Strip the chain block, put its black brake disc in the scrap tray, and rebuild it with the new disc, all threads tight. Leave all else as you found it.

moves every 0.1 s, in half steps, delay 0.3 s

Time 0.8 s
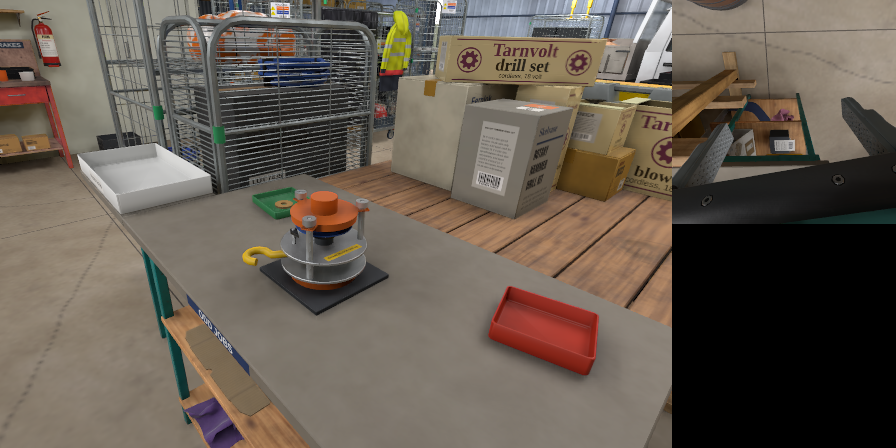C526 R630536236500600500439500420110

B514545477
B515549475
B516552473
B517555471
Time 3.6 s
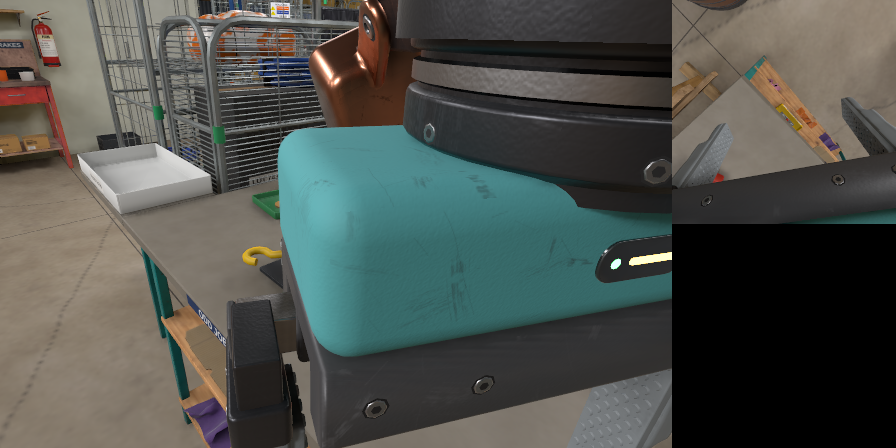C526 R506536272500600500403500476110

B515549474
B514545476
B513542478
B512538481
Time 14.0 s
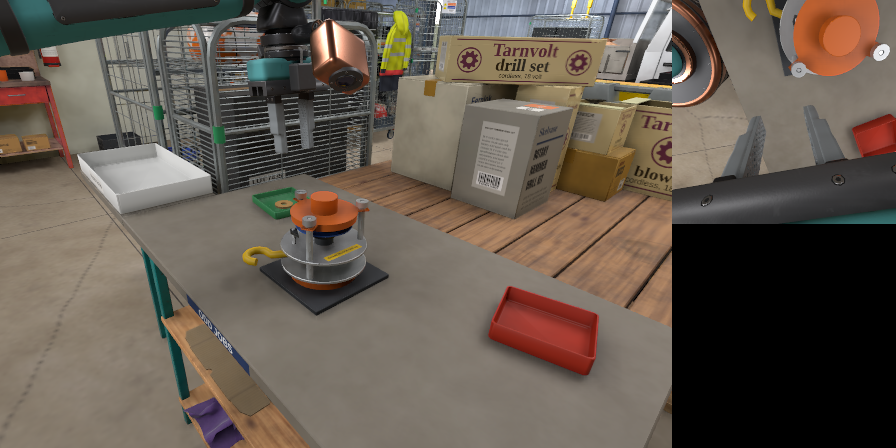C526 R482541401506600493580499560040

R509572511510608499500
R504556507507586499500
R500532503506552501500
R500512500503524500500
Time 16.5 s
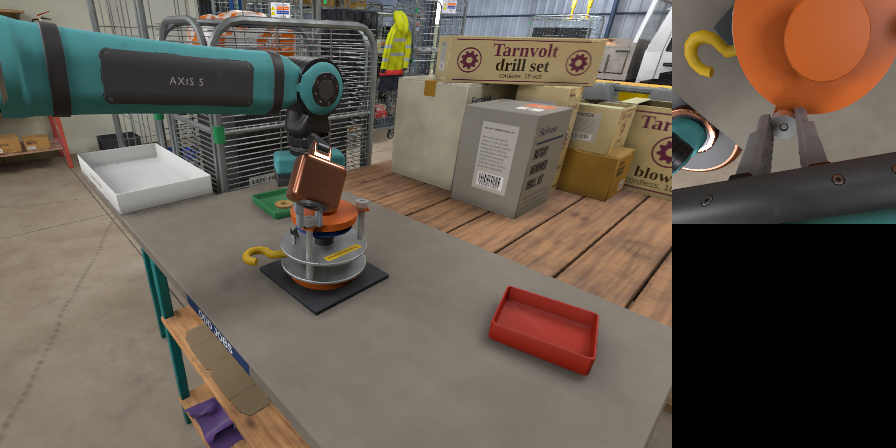C526 R487574406500600500594500535022

R499498498500372500500
R499498498500372500500
R499498498500370500500
R499498498500370500500
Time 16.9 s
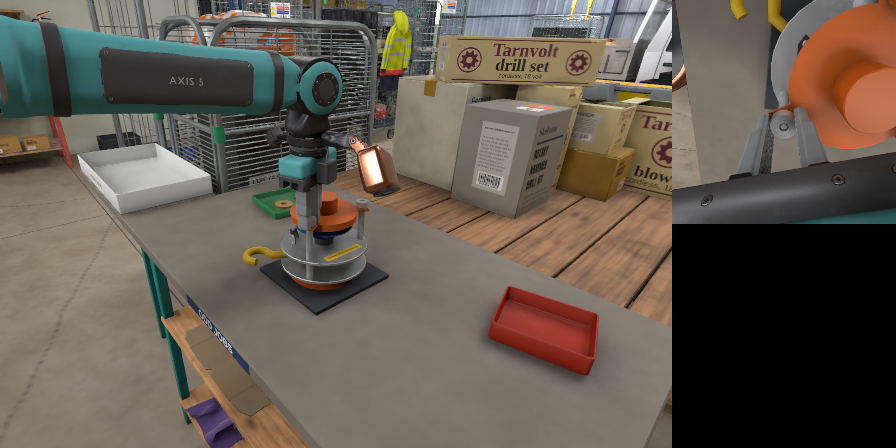C526 R487574406500600500537500593022

R497498497500370500500
R497498497500372500500
R497498497500372500500
R497498497500372500500
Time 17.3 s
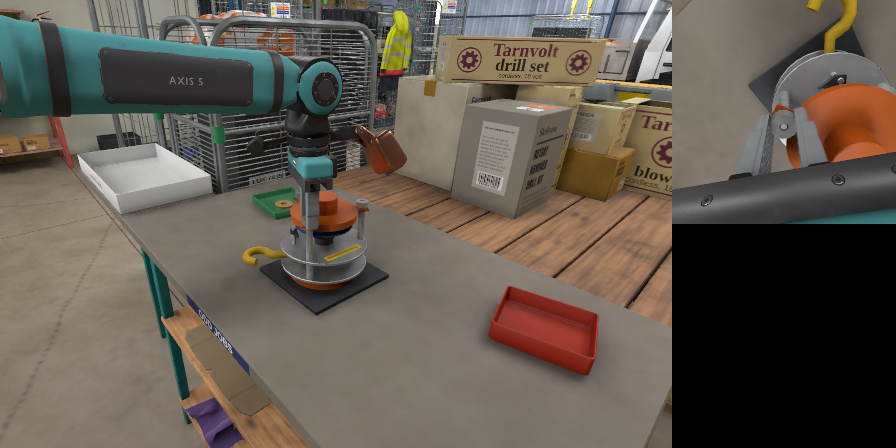C526 R487574406500600500457500590022

R497498497500370500500
R497498497500370500500
R499498498500370500500
R499498498500372500500
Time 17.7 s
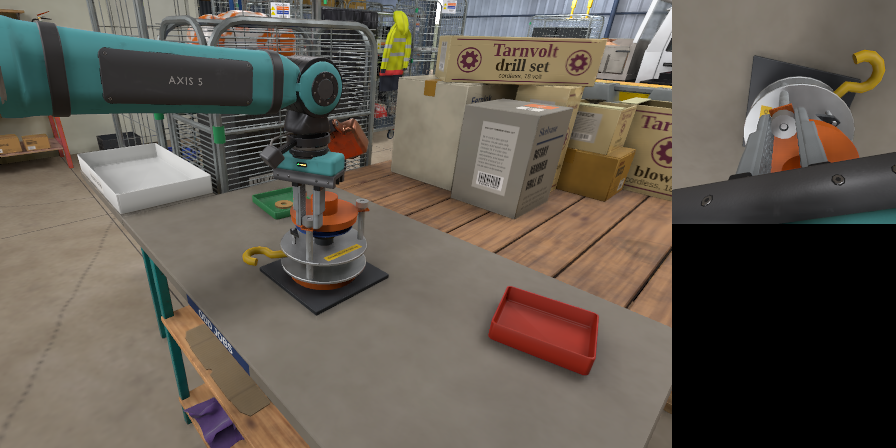C526 R487574406500600500405500530022

R499498498500372500500
R499498498500370500500
R499498498500370500500
R499498498500370500500
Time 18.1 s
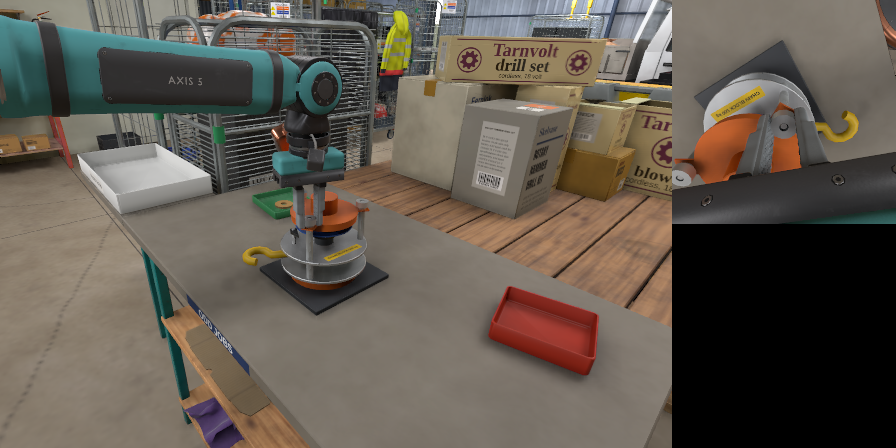C526 R486574406500600500413500450022

R499498498500372500500
R499498498500372500500
R499498498500372500500
R499498498500402500500
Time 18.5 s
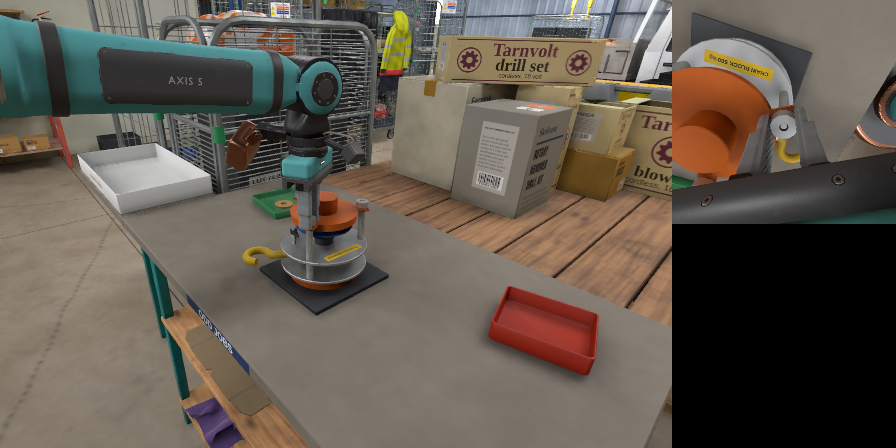C526 R486574406500600500478500402022

R499498498500448500500
hold
hold
hold
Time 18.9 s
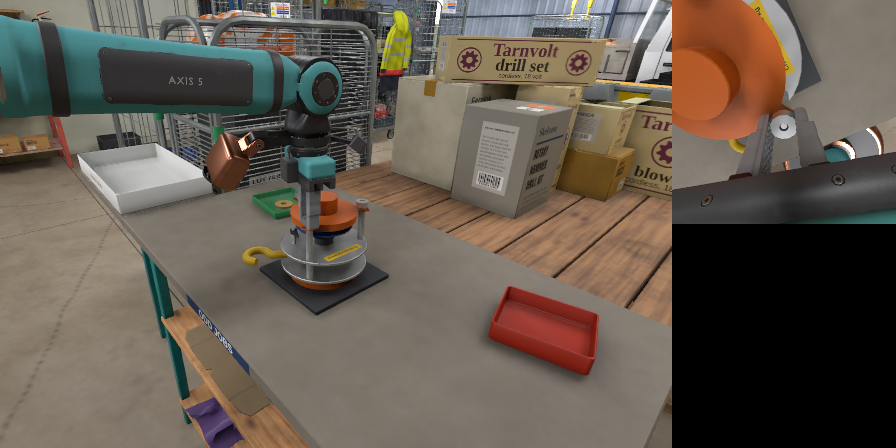C526 R486574406500600500548500412022

R499498498500510500511
R499498498500528500500
R499498498500564500500
R499498498500598500500
R497498500500620500500
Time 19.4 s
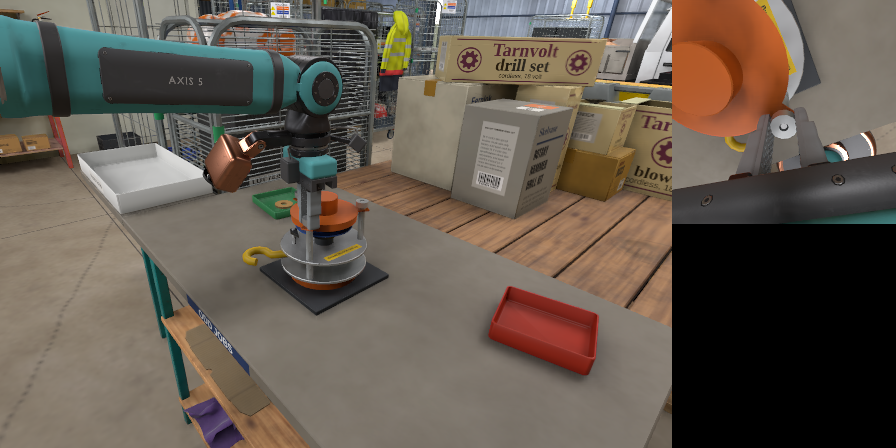C526 R486574406500600500549500413029

R497496500500626500500
R499496498500628500500
R499498498500628500500
R499498498502628499500
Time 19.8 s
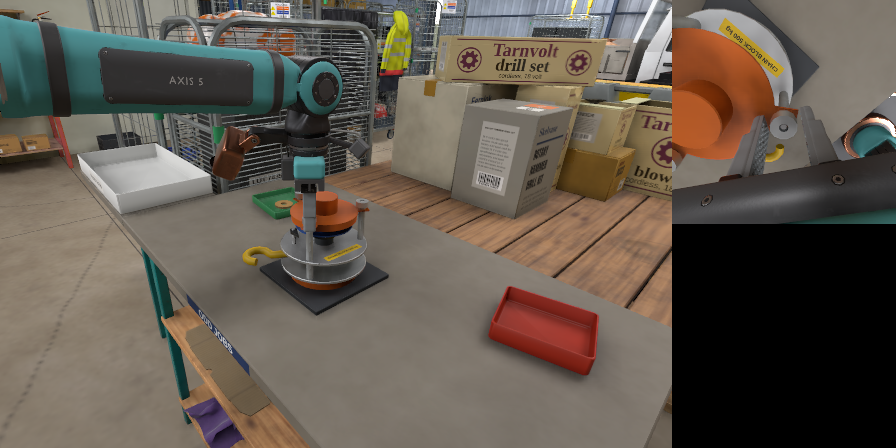C526 R487574406500600500498500400033

R499498498502628499500
R499496498502628499500
R499498498500628500500
R497498500500626500500
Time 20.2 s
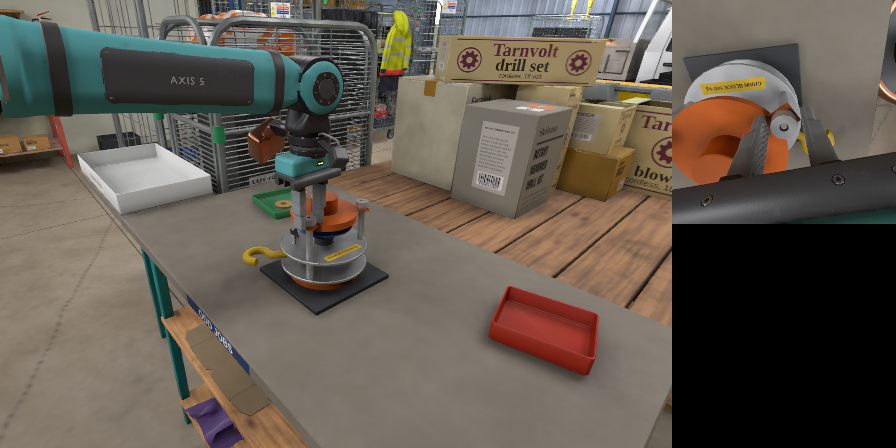C526 R487574406500600500425499433033

R497498500500626500500
R499498498502628499500
R499498498499628498500
R499498498499628498500
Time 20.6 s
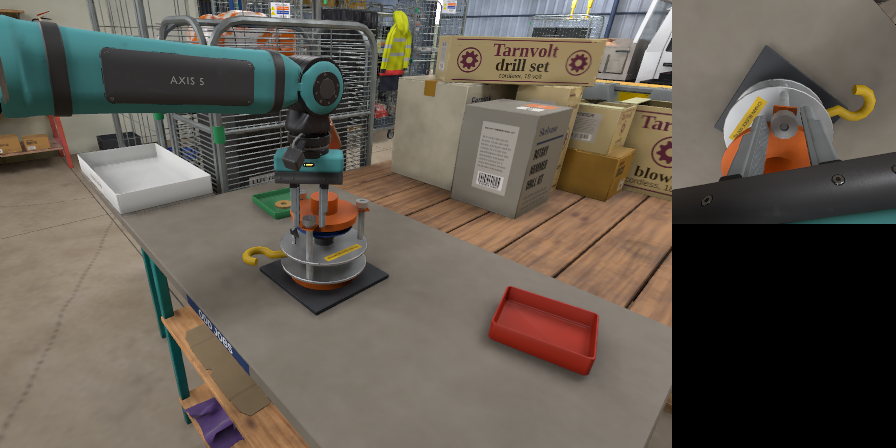C526 R487574406499600500400499509033

R497498500499626498500
R499498498500628500500
R497496497500628500500
R499498498500628500500
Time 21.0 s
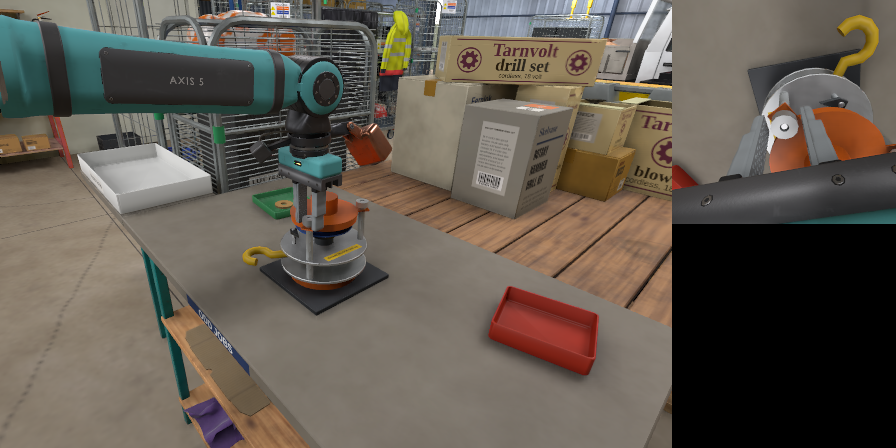C526 R487574406499600500438500579033

R497498500499626498500
R497498500499626498500
R499498498498628501500
R499498498500628500500
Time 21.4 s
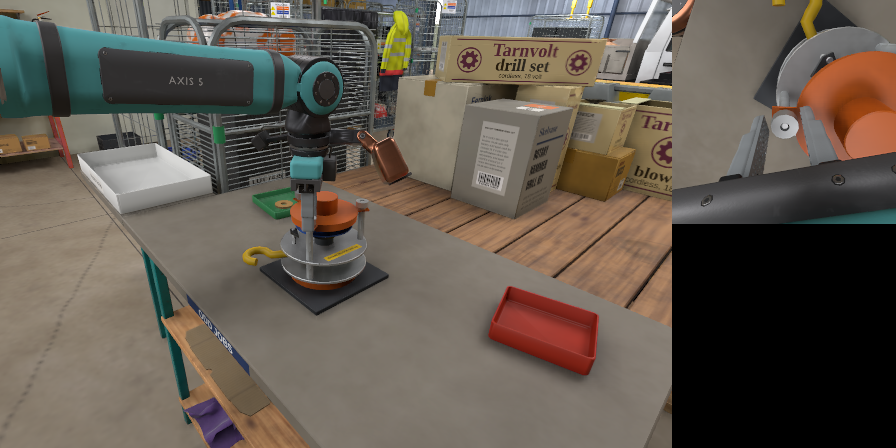C526 R487574406500600501515499599033

R499498498500628500500
R497496500500626500500
R499496498500626503500
R500498500500600503500
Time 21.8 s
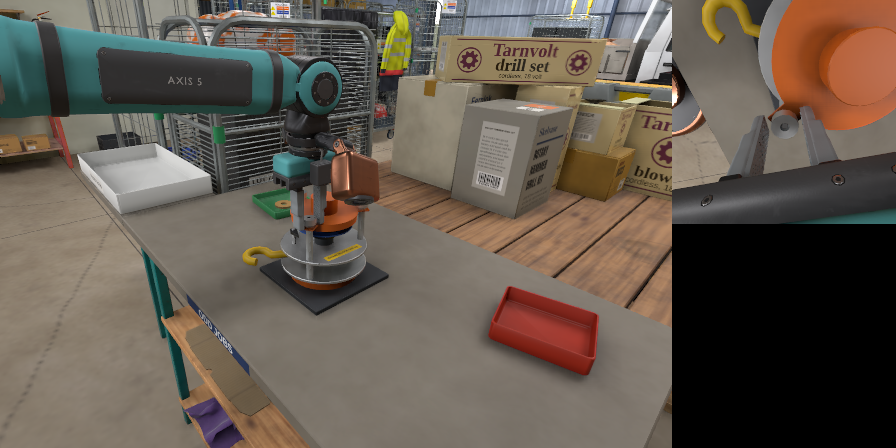C526 R487574406500600500582500557033

R499498498498558501480
R499498498500514500500
R499498498500484500500
R499498498500450500500
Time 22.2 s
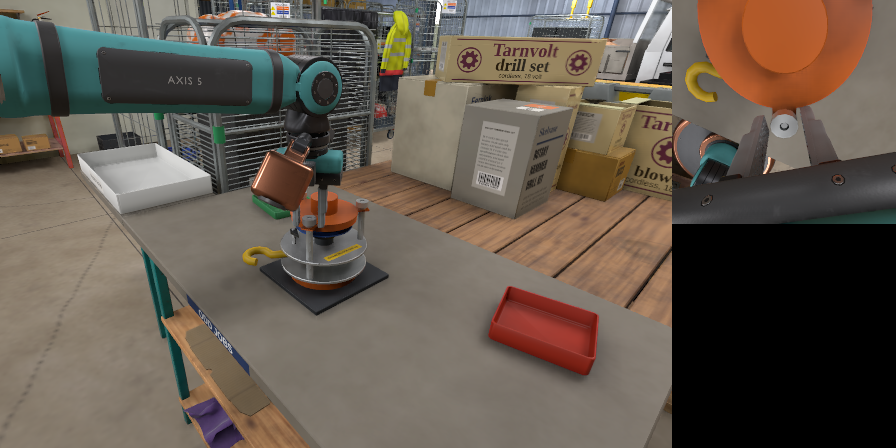C526 R486574406500600500599500483033

R499498498500412500500
R499498498500384500500
R499498498500374500500
R497498500500372500500
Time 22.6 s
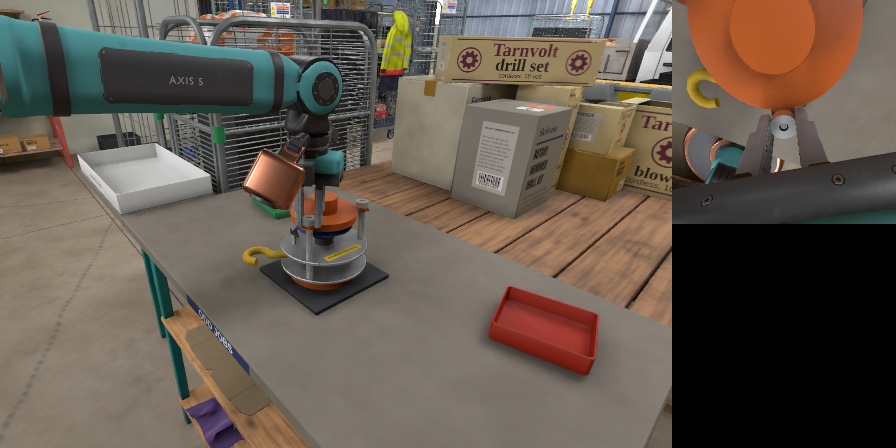C526 R487574406500600500599500487022

R497498500500372500500
R497498500500372500500
R499498498500374500500
R499498498500374500500
